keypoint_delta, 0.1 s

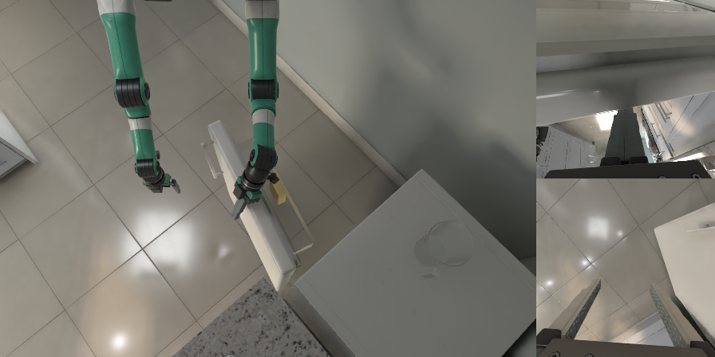R -384 1437 450, 0 100 0, 100 0 -3, 80. L -106 1236 306, -37 80 -46, 56 -20 -80, 0. Base. Camera 2056, 0 95 33, 100 0 0

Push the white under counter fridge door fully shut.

L503500502500500500500500500 B500500500
